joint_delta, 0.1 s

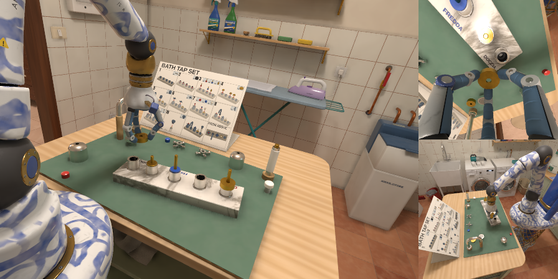R joints -37 17 -30 117 11 49 -119, 441 75 127, 0 0 -100, -50 87 0, 34, tips 0 -25 146, 23 14 146, -20 12 146. Torso joints 539. Base. Camera -48 -334 440, 84 33 -44, 42 -90 13

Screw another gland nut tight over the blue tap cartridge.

R563451488512463533328485t500509496i489493495m512492494
